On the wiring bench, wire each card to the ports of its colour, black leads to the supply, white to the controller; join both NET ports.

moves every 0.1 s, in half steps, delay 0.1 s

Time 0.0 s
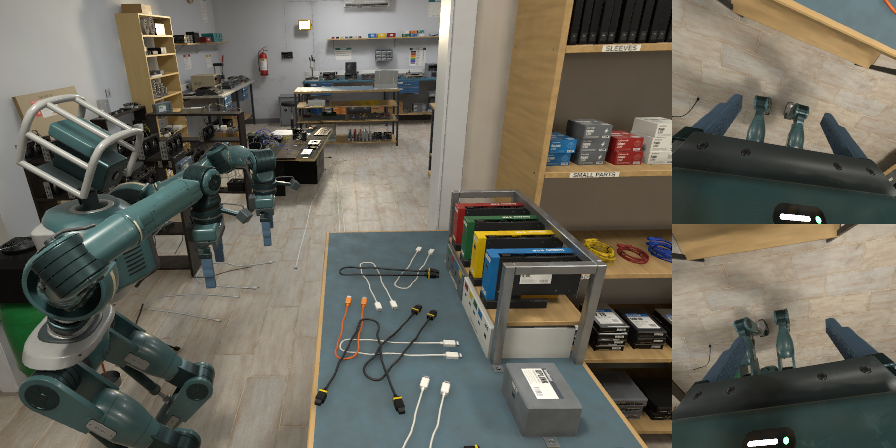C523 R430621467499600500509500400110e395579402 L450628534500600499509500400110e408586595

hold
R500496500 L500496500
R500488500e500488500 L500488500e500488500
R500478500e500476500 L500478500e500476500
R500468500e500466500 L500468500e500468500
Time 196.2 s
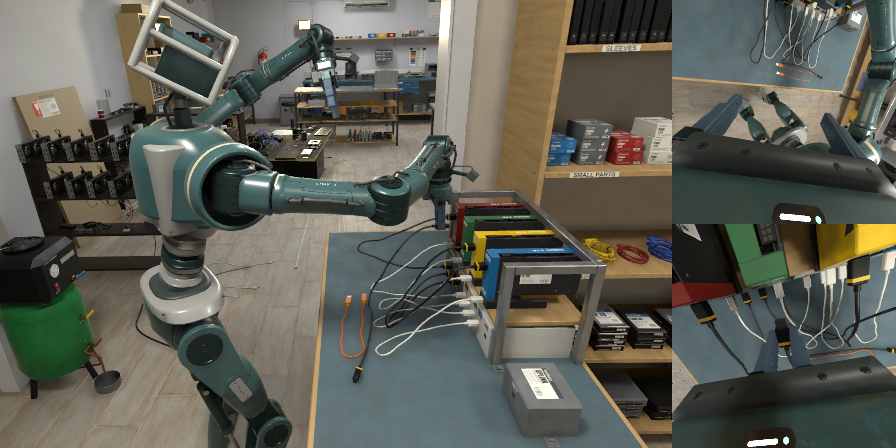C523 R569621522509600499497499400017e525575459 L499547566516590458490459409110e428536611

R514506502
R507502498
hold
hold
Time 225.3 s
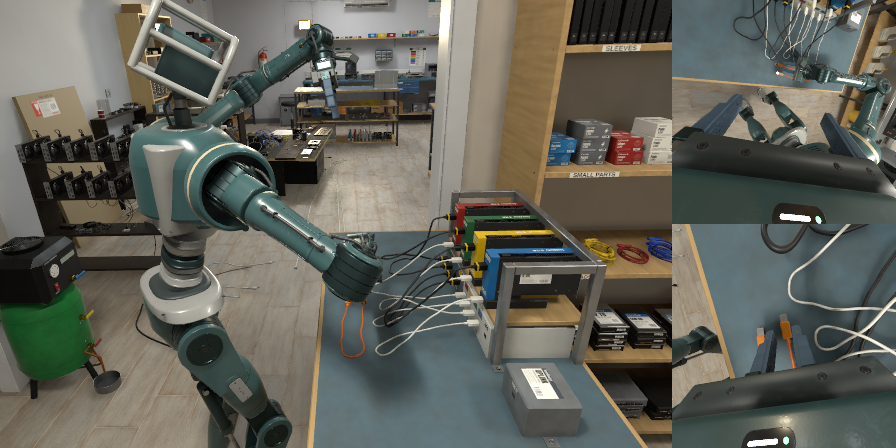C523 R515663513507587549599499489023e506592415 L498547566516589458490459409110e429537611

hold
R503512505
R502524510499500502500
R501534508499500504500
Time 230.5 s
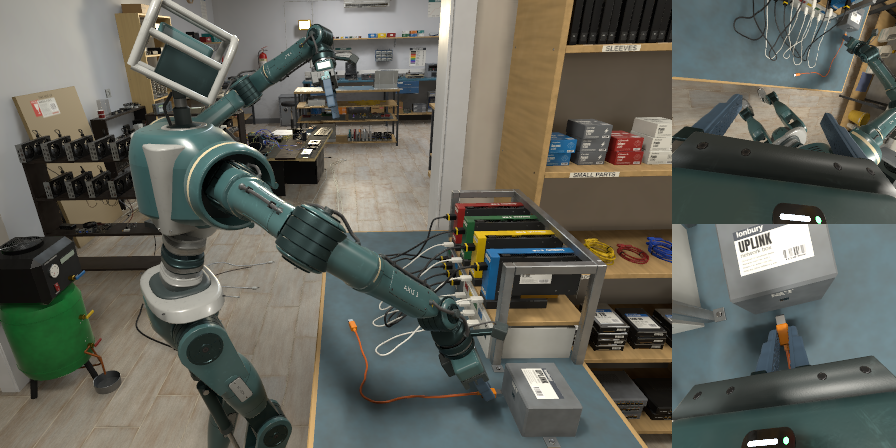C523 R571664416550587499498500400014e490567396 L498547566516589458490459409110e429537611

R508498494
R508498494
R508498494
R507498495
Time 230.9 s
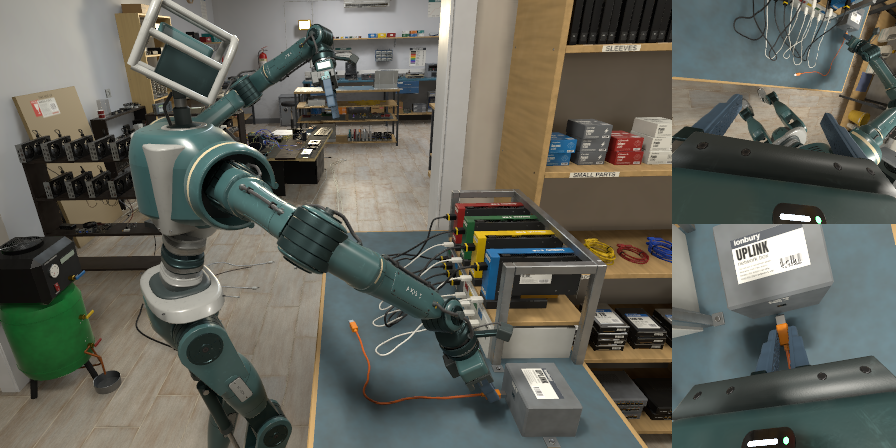C523 R573663414550587499498500400014e491568396 L499547566516589458490459409110e429537611

R507496495498502499500
R508496494
R510498498
R510500501
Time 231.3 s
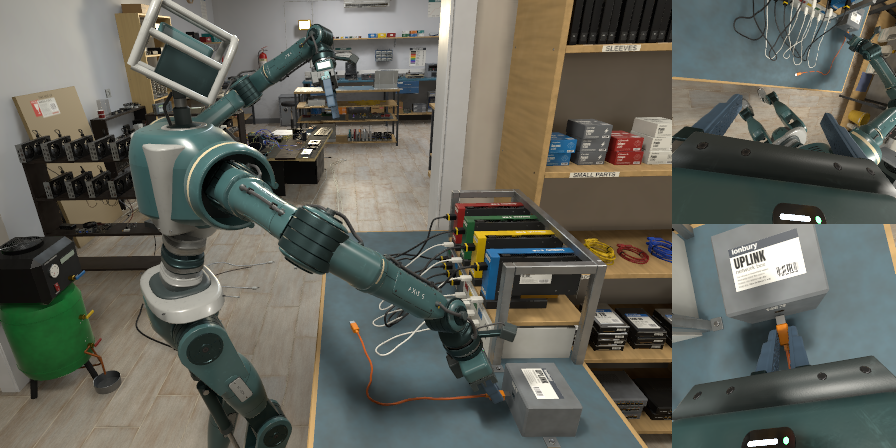C523 R574663413550586498497499400014e491568396 L498547566516589458490459409110e429537611

R510500501
R511500499
R511500499
R511500499
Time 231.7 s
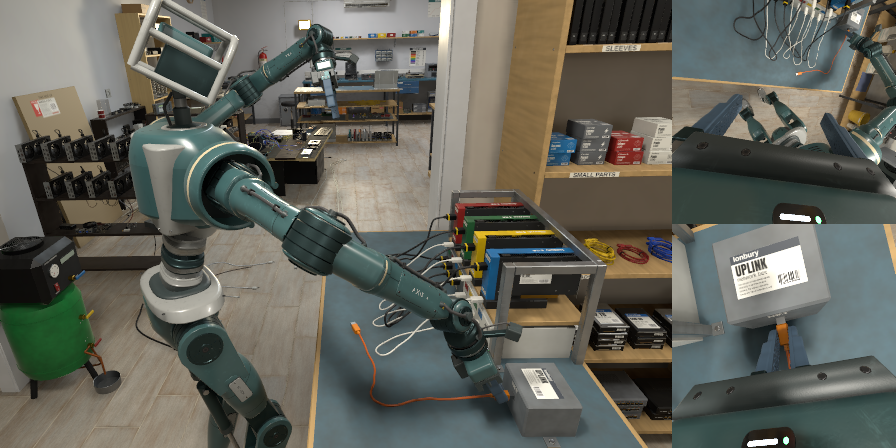C523 R577663413550587498497499400014e492569397 L498547566516589458490459409110e429537611

R513500500
R513500500
R516500500
R518500500
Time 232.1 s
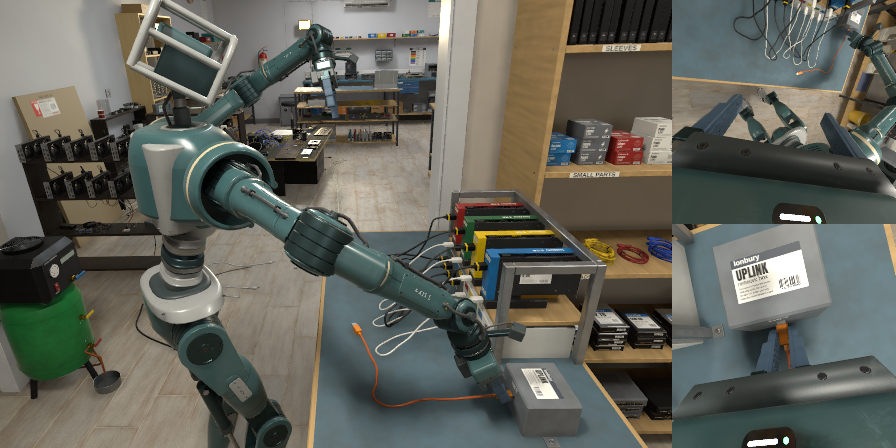C523 R578663413549587498497499400014e493570398 L498547566516589458490459409110e429537611

R521500500
R518500500
hold
hold
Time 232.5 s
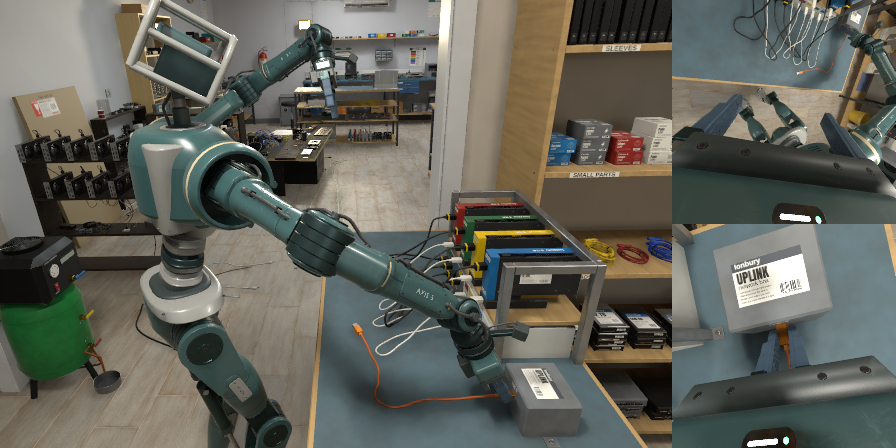C523 R579663413549587498497499400014e494571399 L498547566516589458490459409110e429537611

R507500501
R499500502
R497500500
R497500500501500498500
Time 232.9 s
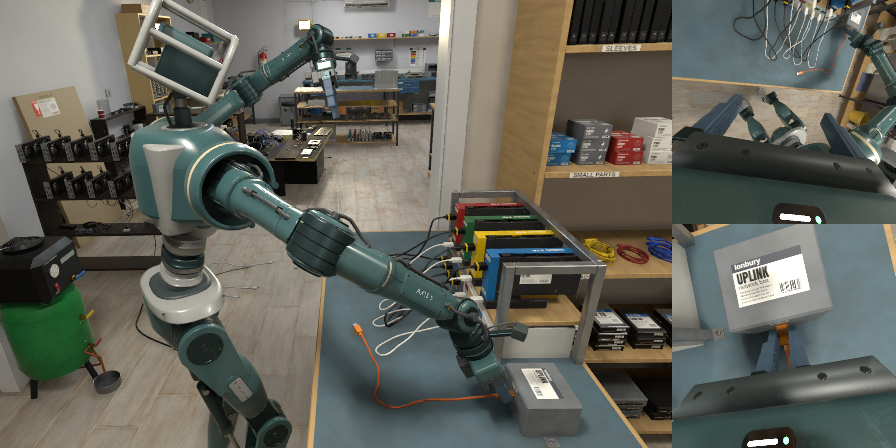C523 R579663413550587498497499400014e493570398 L499547566516589458490459409110e429537611

R499500502
hold
R499500502500500500510
hold
hold
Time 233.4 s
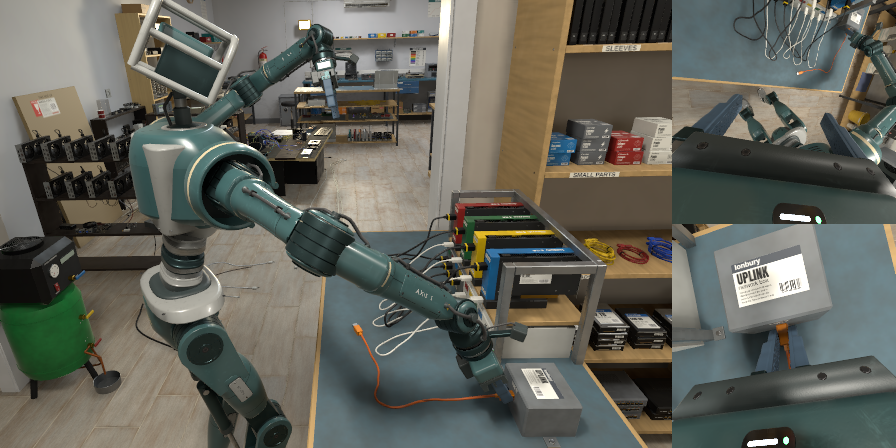C523 R579663413550586498497500400014e493570398 L499547566516589458490459409110e429537611

R498500499
hold
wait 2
R498486499
R494468498500498500500
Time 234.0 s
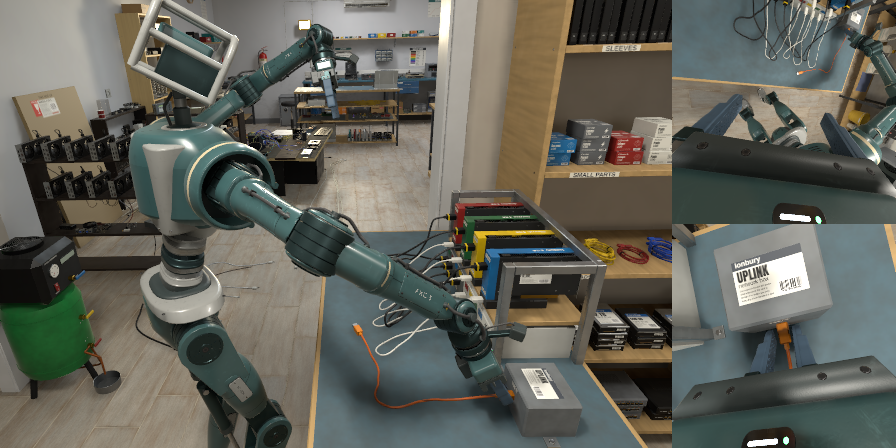C523 R578663413550586498497500400024e493570398 L498547566516589458490459409110e429537611

R483434501500488500500
R473406504500476500500e443460468
R461398512500468500500
R454406524500462500500
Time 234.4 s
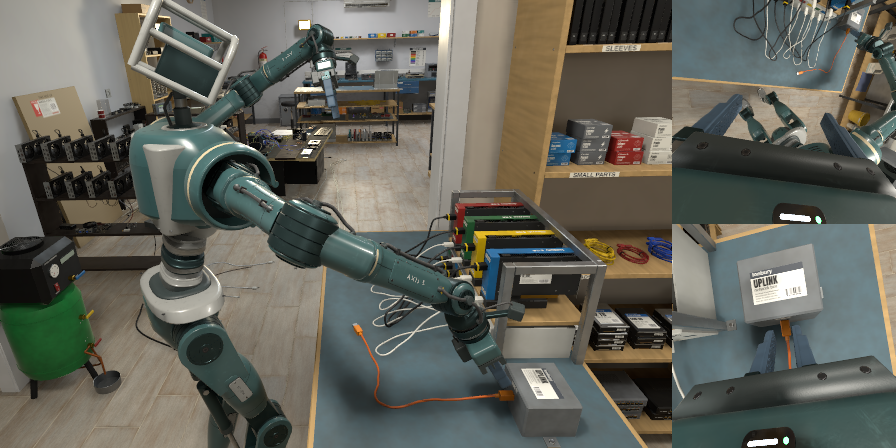C523 R576652413550586501503499400024e485563393 L499547566516589458490459409110e429537611

R444422541500456500500
R437442559502454501500
R432466571502452501500
R431482575500450500500
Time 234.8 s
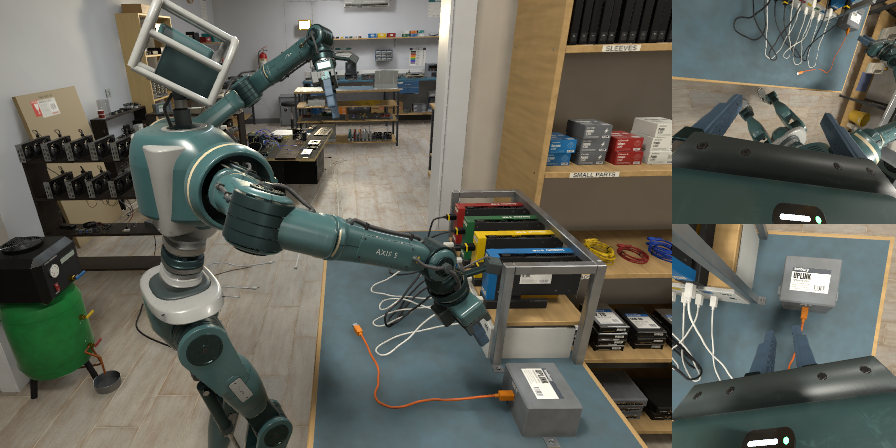C523 R563632422547586519537500407024e472556388 L498547566516589458490459409110e429537611

R430490577500450500500
R431492578502450501500e481508494
R434492575500450503500
R432492574500450503500
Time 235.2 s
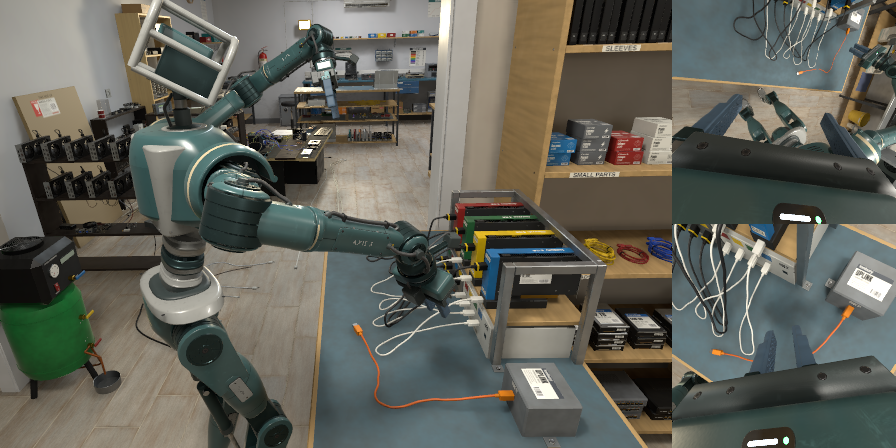C523 R547628439536586535569500428024e465554387 L498547566516589458490459409110e429537611

R431494575500450500500
R432494574500450500500
R432496574502450501500
R432504574502450501500
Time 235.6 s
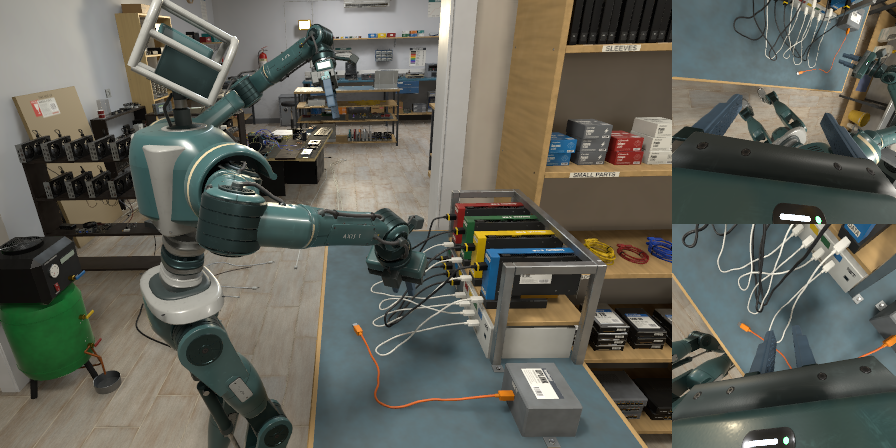C523 R532627456520587546591501459024e465556386 L498547566516589458490459409110e429537611

R435526571499450502500
R441548563499452502500
R454574548500456503500
R467594532502458501500
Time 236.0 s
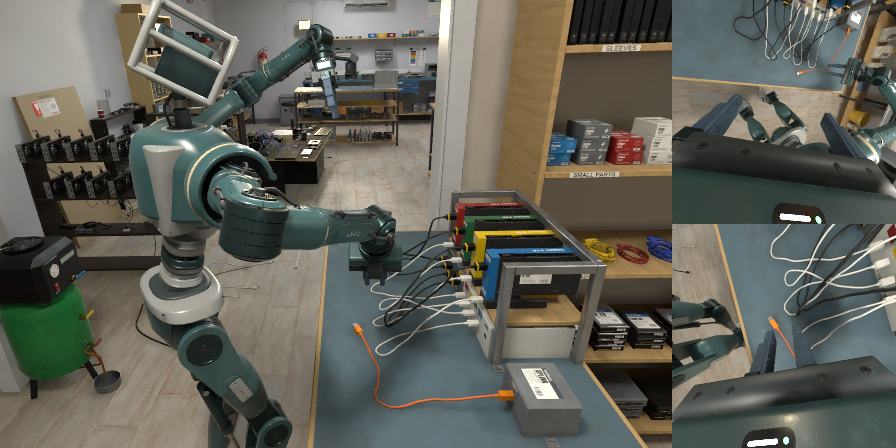C523 R517632471500587550600502497024e473559388 L498547566516589458490459409110e429537611

R478604523500460500500
R483602517500464500500
R487586512500474500500
R491562508498486499500
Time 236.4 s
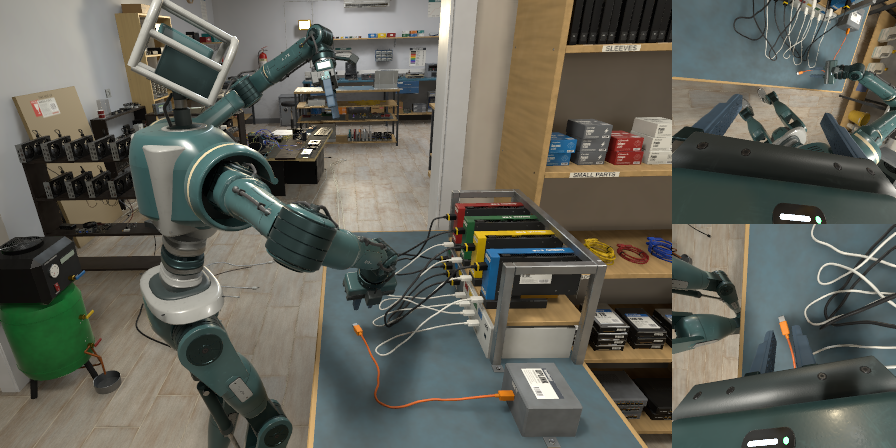C523 R511654477484586548596503527024e488567395 L499547566516589458490459409110e429537611

R495534503498494499500
R497514500
hold
hold
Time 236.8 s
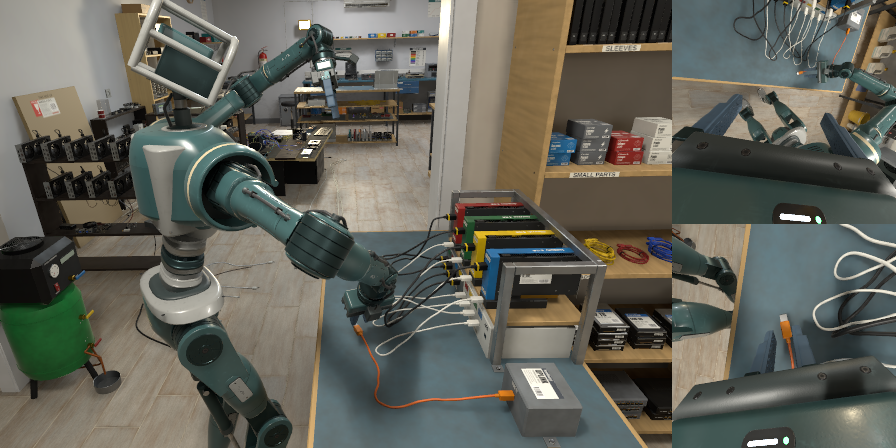C523 R510663478481586547594502534024e493571398 L498547566516589458490459409110e429537611

hold
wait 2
R499512507
R495524512
R495534509498500499500
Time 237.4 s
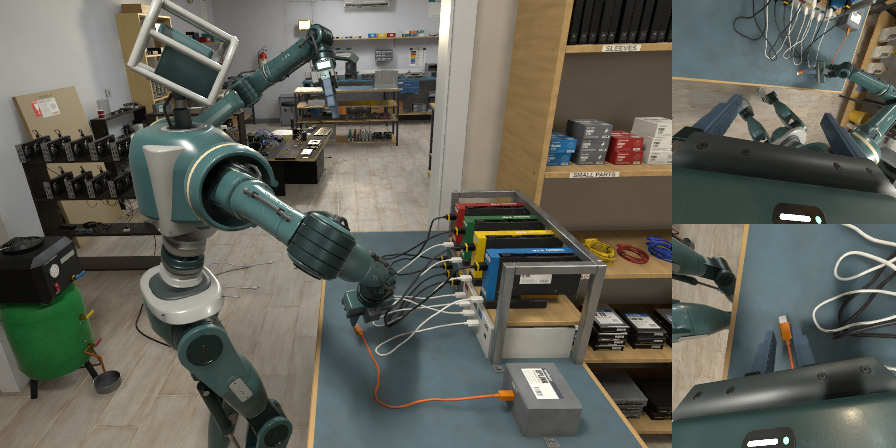C523 R510665479481586547594502534024e494572398 L498547566516589458490459409110e429537611

R498536506
R499528502
R500516500
hold
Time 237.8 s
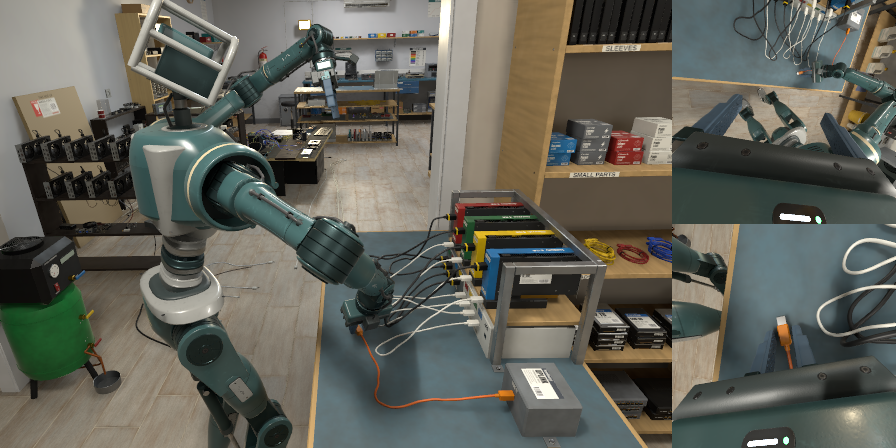C523 R509671480482587546594502534024e497575401 L499547566516589458490459409110e429537611

hold
R500500500501500498476
hold
hold
